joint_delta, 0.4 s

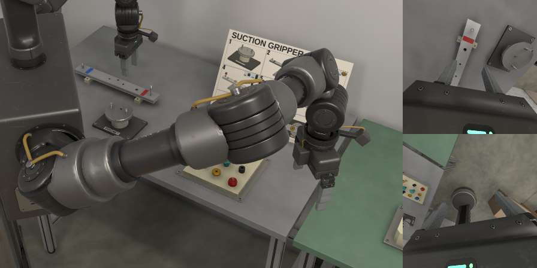R joints 126 25 -126 89 -72 33 148, 573 -267 418, 0 0 -100, 0 -100 0, 110. L joints 96 84 -125 96 -62 -1 63, 340 619 135, -1 -1 -100, -61 -79 1, 58. Torso joints 937. Base. Camera 104 -1017 1311, 22 71 -67, 96 -26 3

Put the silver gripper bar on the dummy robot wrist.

R499499499498500500499500 L435523474387590551316500 B500500500
